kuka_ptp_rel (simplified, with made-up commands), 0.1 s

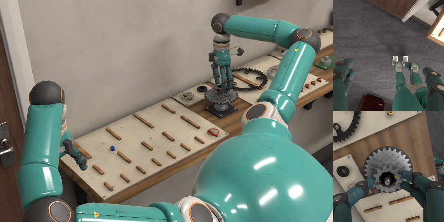R joints 92 123 -68 96 111 -88 -141, 377 -574 951, 0 -1 -100, -76 65 -1, 50, tips 0 -36 145, 12 32 147, -12 31 147. L joints 159 88 -94 110 -53 105 -33, 399 252 1105, 0 0 -100, 0 -100 0, 126, tips 0 75 145, 12 -74 147, -12 -74 147. Torso joints 372. Base. Camera -331 964 1913, 44 -72 -53, -87 -50 -5

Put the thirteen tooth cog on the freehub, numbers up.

R: PTP_REL {A1 -0.16, A2 -0.04, A3 -0.23, A4 0.30, A5 -0.03, A6 0.49, A7 0.19}
R: GRIP(34.8)
R: SET_thumb({thumb_x 0.0, thumb_y -2.4, thumb_z 0.0})
